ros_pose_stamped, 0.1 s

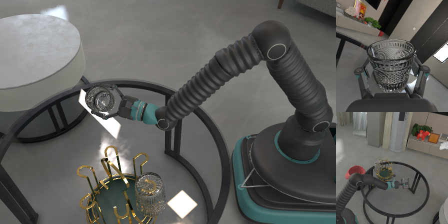R 807 42 150, 97 -23 10, -25 -76 60, 79. Camera 562 736 855, 1 -68 -74, -100 -3 1
pose: {position: {x: 0.8075, y: 0.0418, z: 0.1496}, orientation: {x: 0.655, y: 0.136, z: 0.673, w: 0.316}}
gripper: {position: 0.0787}

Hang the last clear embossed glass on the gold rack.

pose: {position: {x: 0.8008, y: 0.0682, z: 0.1660}, orientation: {x: 0.582, y: 0.303, z: 0.671, w: 0.345}}
gripper: {position: 0.0610}
